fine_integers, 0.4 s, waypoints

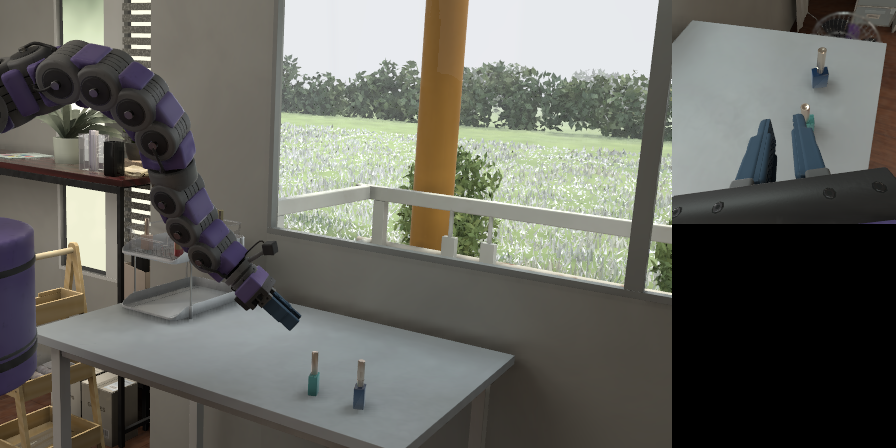R 83 -648 142, -19 -74 -64, -97 26 -1, 21. Base. Camera -1369 -445 617, 96 -19 -18, -18 -98 5
8272,-64800,14178,14392,-18767,6785,2070,0,0,0

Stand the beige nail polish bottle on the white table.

20168,-56860,18609,17226,-17488,7447,2070,-13,-3,-1
